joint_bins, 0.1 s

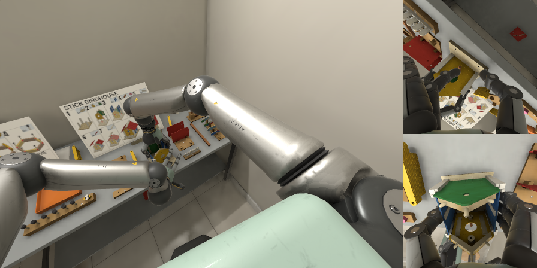R joints 94 -8 -127 51 -61 26 -136, 631 7 66, 0 0 -100, 35 -94 0, 88, tips 0 -55 144, 23 50 146, 0 51 146, -23 50 147. L joints 79 11 -116 112 -68 -67 139, 508 -1 50, 73 -11 -68, -40 74 -54, 35, tips 0 28 145, 23 -98 133, 0 -26 147, -23 -98 133. Torso joints 736. Base. Camera 129 -31 681, 62 -27 -74, -39 -92 0

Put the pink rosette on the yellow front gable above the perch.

128 128 128 128 128 128 128 148 128 128 128 128 128 128 128 128 128 128 128 128 130 144 133 143 134 137 133 101 128 128 128 128 128 128 128 128 128 128 127 127 128 128 128 128
